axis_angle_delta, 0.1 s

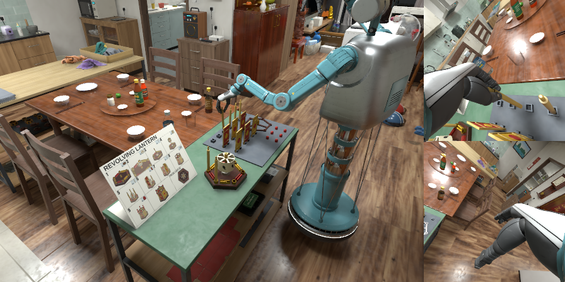R 460 -109 691, 0 0 -100, 100 0 0, 96, tips 15 -12 123, 21 106 124, 4 106 125. L 553 479 180, 2 3 -100, -56 -83 -4, 4, tips 15 -41 124, 21 -60 127, 3 -61 127. Base. Camera -550 1433 927, 65 -51 -55, -62 -79 0

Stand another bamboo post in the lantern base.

right position: 0.0 0.0 0.0
left position: -1.4 5.0 0.9; rotation: -0.74 0.47 -0.48 0.1; gripper: 0.0; thumb: -0.1 -0.8 -0.3; index: 0.0 0.4 -0.1; middle: 0.0 0.5 -0.1
base: 0.0 0.0 0.0
